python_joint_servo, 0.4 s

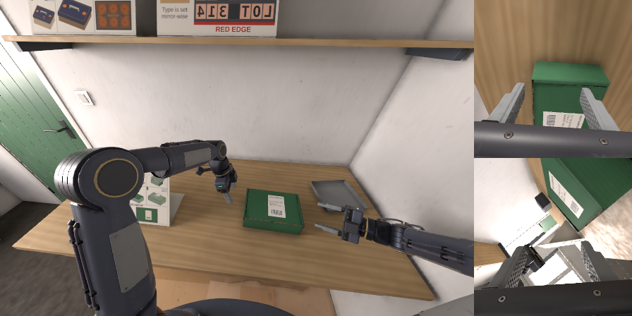R joints 58 25 19 110 -127 -70 -19, 427 -260 1028, 43 86 -25, -56 3 -83, 70. L joints -20 31 -5 89 -3 61 -76, 489 82 1035, 1 -26 -97, 100 -6 3, 70. Torso joints 524. Base. Camera 59 22 1556, 79 7 -61, 10 -100 1
right.servo_j([1.008, 0.444, 0.336, 1.918, -2.209, -1.218, -0.329])
right.gripper.move(0.070)
left.servo_j([-0.347, 0.535, -0.082, 1.555, -0.060, 1.068, -1.333])
left.gripper.move(0.070)
torso.move(0.524)
base.move(0.000, 0.000, 0.000)

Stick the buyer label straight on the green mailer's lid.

finish()
